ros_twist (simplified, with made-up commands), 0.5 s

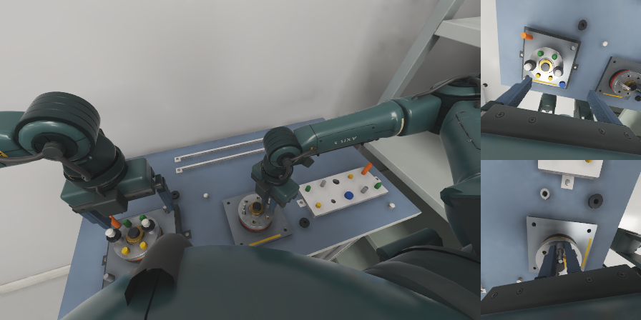R 327 -182 71, 0 0 -100, -94 -33 0, 17. L 329 109 190, 0 -1 -100, -1 -100 1, 107. Base. Camera 104 -25 532, 64 -21 -74, -32 -95 0

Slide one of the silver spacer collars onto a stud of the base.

right_twist: {linear: {x: 0.000, y: 0.000, z: -0.004}, angular: {x: 0.00, y: 0.00, z: 0.00}}
right_gripper: {position: 0.032}
left_twist: {linear: {x: 0.000, y: 0.000, z: 0.000}, angular: {x: 0.00, y: 0.00, z: 0.00}}
left_gripper: {position: 0.107}
cmd_vel: {linear: {x: 0.000, y: 0.000}, angular: {z: 0.000}}
